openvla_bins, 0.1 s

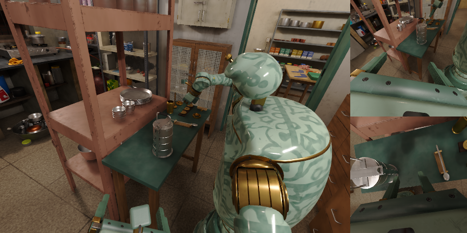R 44 -50 996, -47 66 59, 41 -43 81, 50. L -88 194 353, -21 -13 97, 90 37 24, 110. Base. Camera 689, 6 -86 -50

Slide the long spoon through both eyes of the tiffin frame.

138 131 144 130 125 128 116 128 128 128 128 128 128 255 128 128 128
